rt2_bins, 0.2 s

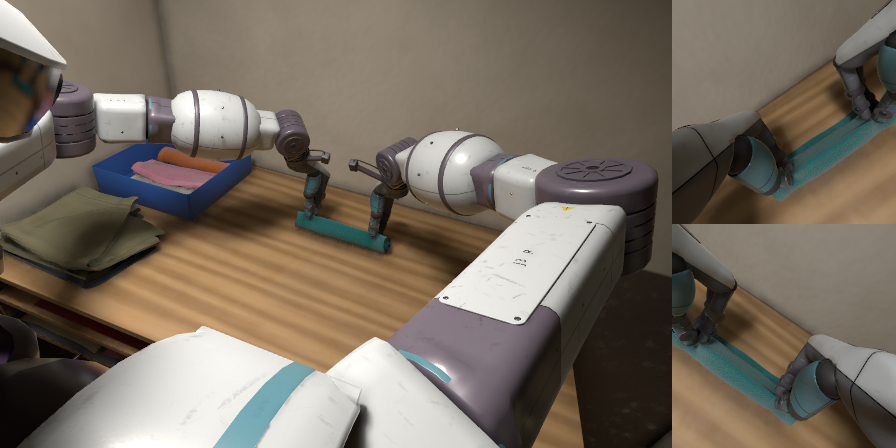R 863 -90 68, -20 5 -98, 98 9 -20, 0, tips 21 46 154, 29 64 155, 6 63 153. L 866 93 69, -20 -4 -98, -98 9 20, 0, tips 21 -46 154, 31 -62 155, 6 -62 154. Base. Camera 18 -248 683, 77 24 -58, 36 -93 9

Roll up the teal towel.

0 137 128 126 129 140 126 255 128 128 128 128 128 128 128 128 128 138 127 126 127 141 132 255 128 128 128 128 128 128 128 128 128 128 128 128
